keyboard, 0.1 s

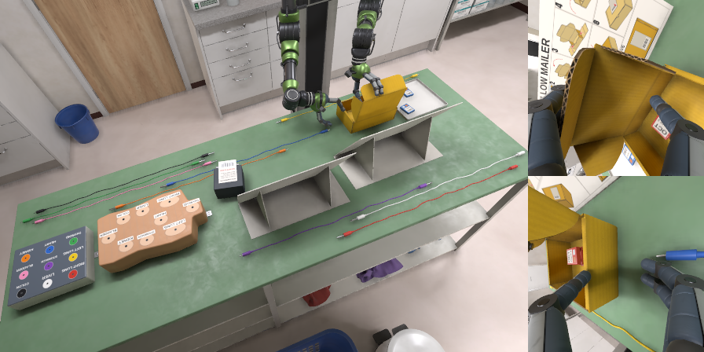R 239 1023 1068, 69 72 -12, -71 63 -32, 70, tips 0 -45 146, 12 42 146, -12 43 146. L 364 895 1038, 27 59 -76, -44 78 44, 99, tips 0 58 146, 12 -57 147, -12 -60 147. Base. Camera 1078, -8 81 59, 100 9 0

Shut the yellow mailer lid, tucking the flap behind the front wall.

R> x15 L> a7 f3 w17 i2 q1 j1
